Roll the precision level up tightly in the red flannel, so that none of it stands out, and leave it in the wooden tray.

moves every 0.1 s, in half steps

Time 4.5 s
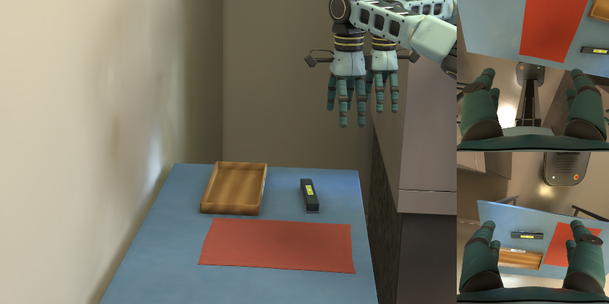C519 R597620714500600500507500400112t519434631i519566631m481566631r481434631e664568751 L563606633500600500493500600112t519566631i519434631m481434631r481566631e609565573

R504498499 L503498497
B503501498
B512502493
B524503486
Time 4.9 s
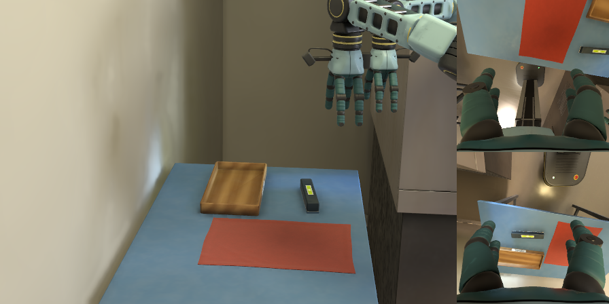C519 R597620714500600500506500400112t519434631i519566631m481566631r481434631e663568750 L562605633500600500494500600112t519566631i519434631m481434631r481566631e606565574

R492502497 B535505479
B543506474
B549507471
B551507469
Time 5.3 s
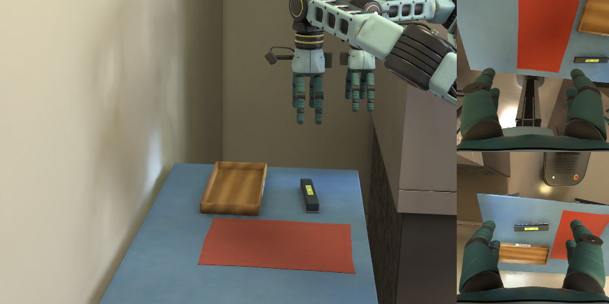C519 R582620717500600500498500400112t519434631i519566631m481566631r481434631e654568748 L540606640500600500503500600112t519566631i519434631m481434631r481566631e585565576

B550507469
B546506472
B539505477
L506498499 B529504482
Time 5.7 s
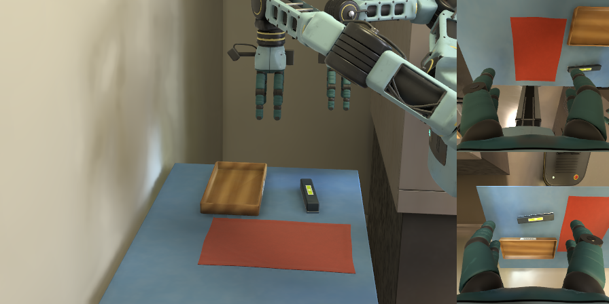C519 R571621721501600500490500401112t519434631i519566631m481566631r481434631e645568746 L522606648500600500510500599112t519566631i519434631m481434631r481566631e560565580

B518503489
R510496496
hold
hold
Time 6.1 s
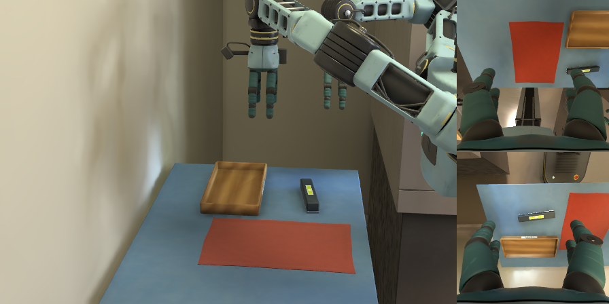C519 R570620722500600500488500401112t519434631i519566631m481566631r481434631e643568745 L520606649500600500512500599112t519566631i519434631m481434631r481566631e555565582

hold
hold
hold
hold
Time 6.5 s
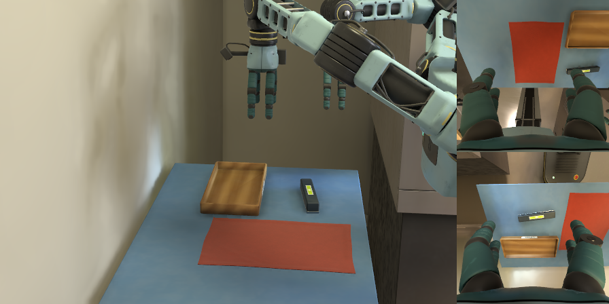C519 R569620722501600500488500401112t519434631i519566631m481566631r481434631e642568746 L520606649500600500512500599112t519566631i519434631m481434631r481566631e555565582

hold
hold
R502500499500498500500
R499508506498492501500
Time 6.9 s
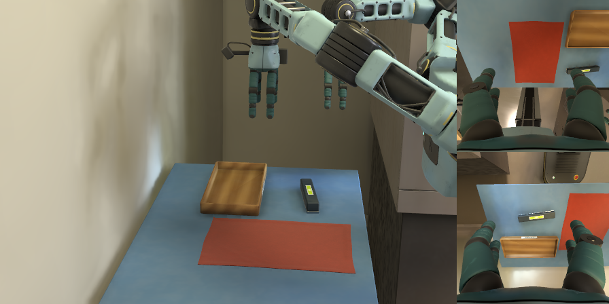C519 R570620722500600500489500401112t519434631i519566631m481566631r481434631e642568746 L521606649500600500512500599112t519566631i519434631m481434631r481566631e555565582

R496522517497478502500
R495538527493462504500e504548521
R491558531493444507500e500570531
R485578528493426507500e489586535
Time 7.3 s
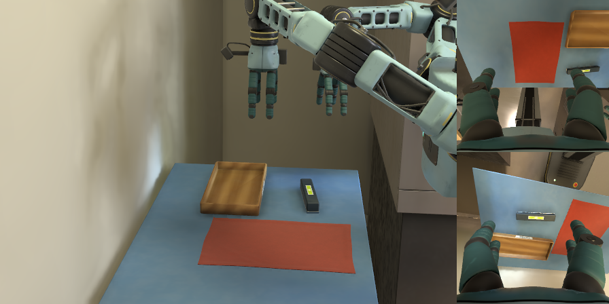C519 R568628727498600495513495401112t519434631i519566631m481566631r481434631e643575749 L520606649500600500512500599112t519566631i519434631m481434631r481566631e555565582

R476594518494406509500e477596535
R468606501498392508500e459602533
R462610484501380509500e447600529
R459606469505376508500e433584521
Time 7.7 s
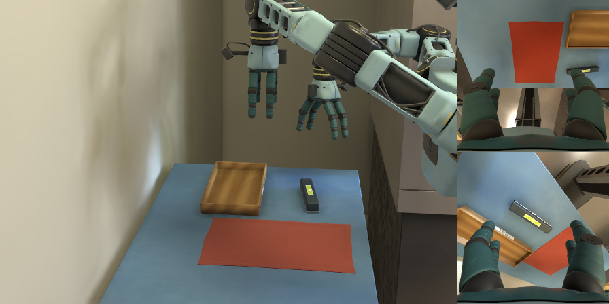C519 R562646727499600491569494427112t519434631i519566631m481566631r481434631e638591754 L520606649500600500512500599112t519566631i519434631m481434631r481566631e555565582

R458596460509376506500 L502500496
R463580460513384506500
R469564463515400505500e436540503
R476546470514422503500e449528501
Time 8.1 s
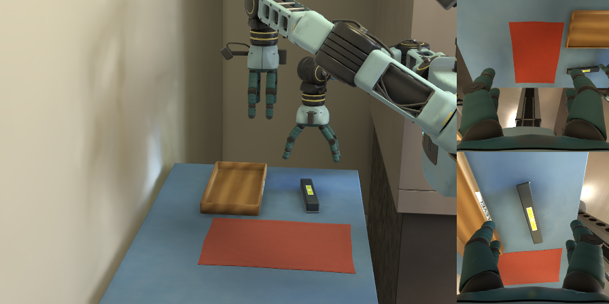C519 R556659721501600497599499484112t519434631i519566631m481566631r481434631e626602756 L520606649500600500512500599112t519566631i519434631m481434631r481566631e555565582

R484528479508450502500e466512498 Le500498504
R493512488506474501500
hold
hold
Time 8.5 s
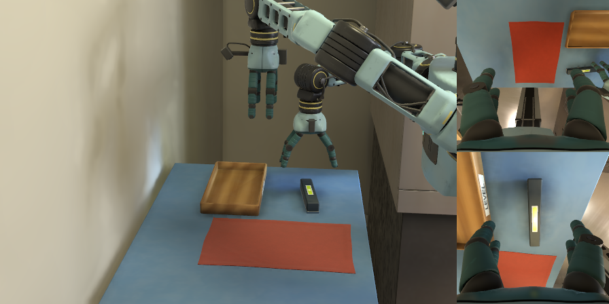C519 R555662720500600500600500500112t519434631i519566631m481566631r481434631e622603755 L520606649500600500512500599112t519566631i519434631m481434631r481566631e555565582

hold
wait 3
R503498498
R505496497
hold
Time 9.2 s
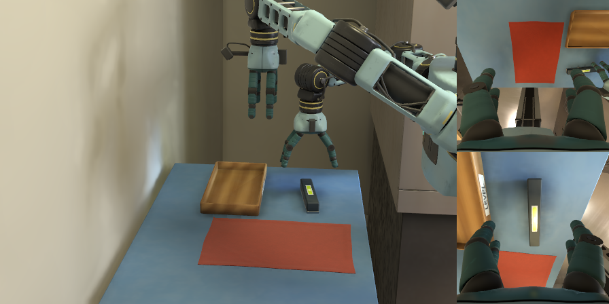C519 R555662720500600500600500500112t519434631i519566631m481566631r481434631e622603755 L520606649500600500512500599112t519566631i519434631m481434631r481566631e555565582

R502498496
hold
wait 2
R502510499t500506500i500494500m500494500r500506500
R503524498t500512500i500488500m500488500r500512500
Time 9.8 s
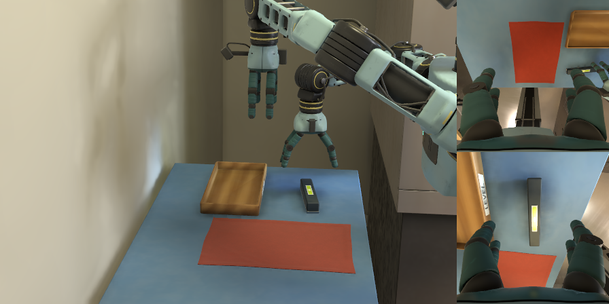C519 R555662719500600500600500500112t519435631i519565631m481565631r481435631e622603755 L520606649500600500512500599112t519566631i519434631m481434631r481566631e555565582

R503540498t500512500i500488500
R502550496t500511500i500489500m500489500r500511500
R501548497t500511500i500489500m500489500r500511500
R501538497t500511500i500489500m500489500r500511500
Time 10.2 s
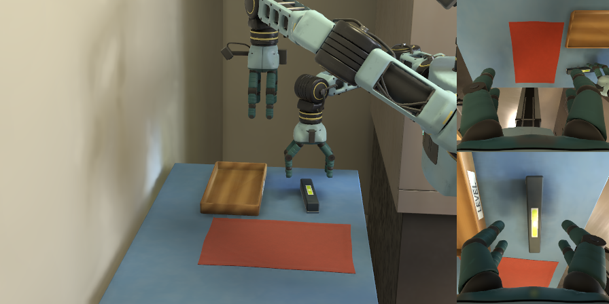C519 R555670719501600500600499500084t519450631i519551631m481551632r481449632e621605755 L520606649500600500512500599112t519566631i519434631m481434631r481566631e555565582

R502522499t500510500i500489500m500489500r500511500
R503510498t500503500i500495500m500495500r500505500
Rt500512499i500482499m500482499r500518499
Rt500502500i500496500m500496500r500504500
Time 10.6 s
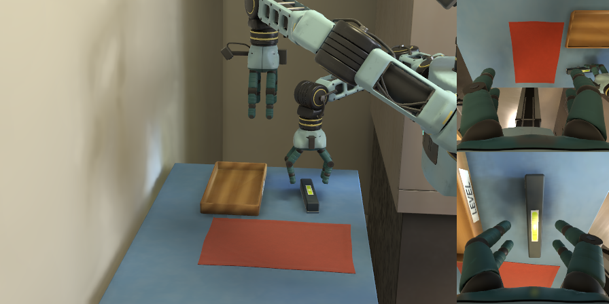C519 R555673719500600500600500500064t519460631i519540632m481540632r481460632e621605755 L520606649500600500512500599112t519566631i519434631m481434631r481566631e555565582

Rt500512499i500482498m500482498r500518498
Rt500496500i500506500m500505500r500495500
Rr500494500
Ri500510500m500510500
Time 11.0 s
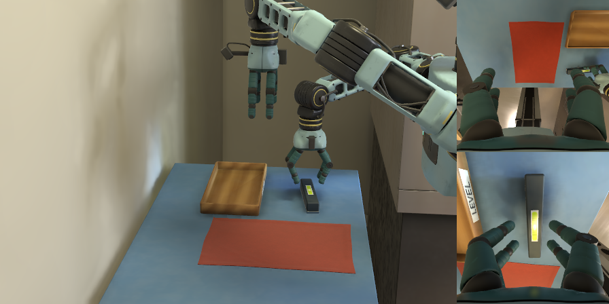C519 R555673719500600500600500500056t519463631i519535631m481535631r481465631e621605755 L520606649500600500512500599112t519566631i519434631m481434631r481566631e555565582

hold
hold
R502512496t500505500i500495500m500495500r500505500 L509510487500492500500t500488500i500512500m500512500r500488500
R503528493i500495500m500495500r500505500 L514524477500482500500
